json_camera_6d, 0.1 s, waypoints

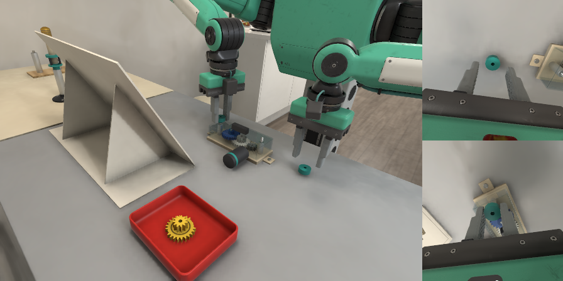R 26 -65 679, -2 86 51, 86 -24 44, 25. L 216 35 552, -3 86 51, -73 -37 58, 45. Base. Camera 354, 3 -86 -51
{"right": {"position": [0.026, -0.065, 0.679], "rotation": [-0.503, -0.450, 0.738, 0.864, -0.237, 0.445], "gripper": 0.025}, "left": {"position": [0.216, 0.035, 0.552], "rotation": [-0.687, 0.354, -0.635, -0.726, -0.370, 0.580], "gripper": 0.045}, "base": [0.000, 0.000, 0.000]}

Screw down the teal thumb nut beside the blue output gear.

{"right": {"position": [0.025, -0.066, 0.679], "rotation": [-0.039, -0.509, 0.860, 0.999, 0.002, 0.046], "gripper": 0.000}, "left": {"position": [0.217, 0.035, 0.552], "rotation": [-0.685, 0.356, -0.635, -0.728, -0.371, 0.577], "gripper": 0.045}, "base": [0.000, 0.000, 0.001]}
